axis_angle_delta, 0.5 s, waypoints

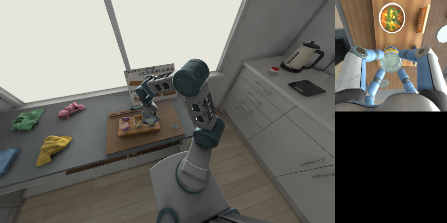R 469 111 111, 0 0 -100, 62 -78 0, 53, tips 0 -35 157, 36 0 157, 0 36 157, -35 0 157. Base. Camera 11 139 764, 58 -20 -79, -32 -95 0

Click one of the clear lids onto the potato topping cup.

position: 0.0 0.0 -1.3; gripper: 3.8; thumb: 0.0 0.7 -0.2; index: -1.2 -0.2 -0.4; middle: 0.0 -1.0 -0.3; ring: 1.2 -0.2 -0.4
base: 0.0 0.0 0.0
